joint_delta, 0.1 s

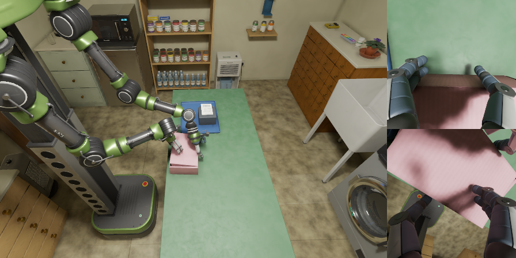R joints -26 6 87 31 -91 73, 473 14 941, 26 -1 -97, 62 -76 18, 79, tips 0 -47 146, 12 46 147, -12 51 146. L joints -14 20 57 42 -60 72, 636 33 899, 37 -1 -93, -12 -99 -4, 90, tips 0 54 146, 12 -53 147, -12 -53 147. Torso joints 816. Base. Camera 577 -684 1870, 1 67 -74, 100 -2 -1

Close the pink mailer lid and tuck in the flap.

R514525438534484501499t500498500i500502500m500496500 L499498503500500500501t500500500i500500500m500500500 B500500500
